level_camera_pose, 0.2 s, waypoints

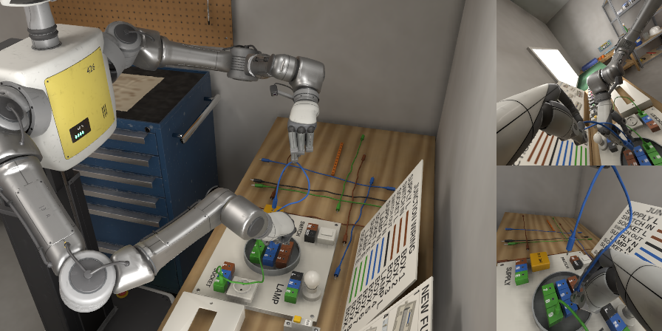R 34 879 961, -13 93 33, 89 -3 45, 0, tips 17 39 134, 18 59 136, 7 49 68, -11 47 60. L 96 674 1016, -5 94 -34, 13 35 93, 0, tips 19 -46 123, 19 -59 125, 7 -48 68, -11 -46 60. Base. Camera 966, -2 56 83, 100 3 0
R508720490487593533589497545000t500500500i500500500m500500500r500500500 L524668504495594466513535593000t500500500i500500500m500500500r500500500 B500500500

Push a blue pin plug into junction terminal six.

R508722490486593533589497545000t505537481i507462478 Lt502483492i503516491
